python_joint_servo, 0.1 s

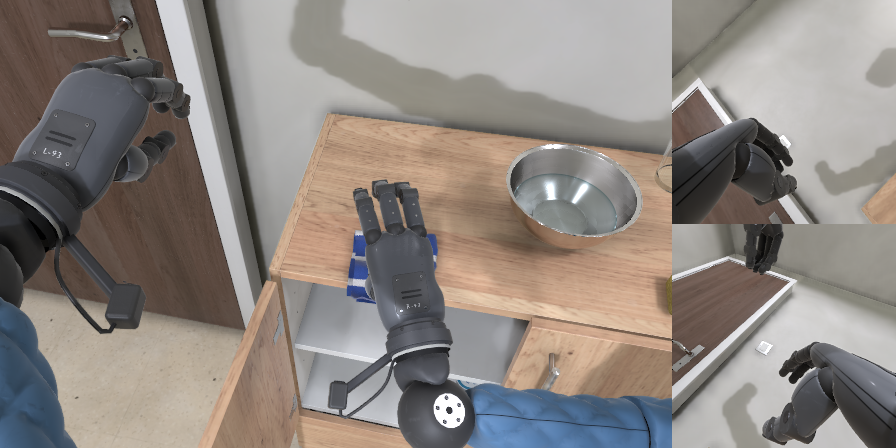R joints 13 7 -29 99 87 77 -101, 535 -283 1019, 61 -71 -36, 23 -27 93, 62, tips 17 7 124, 27 86 125, 6 86 125, -16 86 121. L joints 88 -11 -67 17 -27 50 86, 677 -158 1200, 27 -74 -62, -6 63 -78, 12, tips 17 -32 124, 25 -61 124, 6 -61 124, -14 -61 121. Torso joints 418. Camera 339 95 1513, 36 -55 -75, -85 -52 -2
right.servo_j([0.221, 0.126, -0.511, 1.735, 1.526, 1.340, -1.760])
right.gripper.move(0.062)
right.move_thumb(0.017, 0.007, 0.124)
right.move_index(0.027, 0.086, 0.125)
right.move_middle(0.006, 0.086, 0.125)
right.move_ring(-0.016, 0.086, 0.121)
left.servo_j([1.539, -0.191, -1.176, 0.289, -0.474, 0.865, 1.502])
left.gripper.move(0.012)
left.move_thumb(0.017, -0.032, 0.124)
left.move_index(0.025, -0.061, 0.124)
left.move_middle(0.006, -0.061, 0.124)
left.move_ring(-0.014, -0.061, 0.121)
torso.move(0.418)

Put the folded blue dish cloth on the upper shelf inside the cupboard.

right.servo_j([0.278, 0.109, -0.581, 1.628, 1.504, 1.488, -1.733])
right.move_middle(0.006, 0.087, 0.125)
right.move_ring(-0.016, 0.085, 0.121)
left.servo_j([1.539, -0.186, -1.178, 0.300, -0.476, 0.860, 1.507])
left.move_ring(-0.014, -0.062, 0.121)
